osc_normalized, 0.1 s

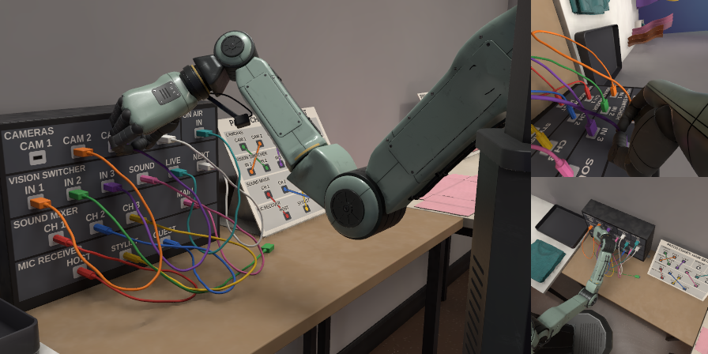R 331 643 1031, 34 67 -66, -88 47 1, 0, tips 23 44 126, 26 62 128, 8 54 76, -13 52 68. Base. Camera -598 242 1205, 96 15 -22, 16 -99 0

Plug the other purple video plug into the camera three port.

[-0.011, -0.016, 0.001, 0.000, 0.000, 0.000, 1.00, -0.010, -0.069, 0.027, -0.016, 0.081, 0.027, 0.000, 0.000, 0.019, 0.000, 0.000, 0.022, 0.000, 0.000, 0.000]
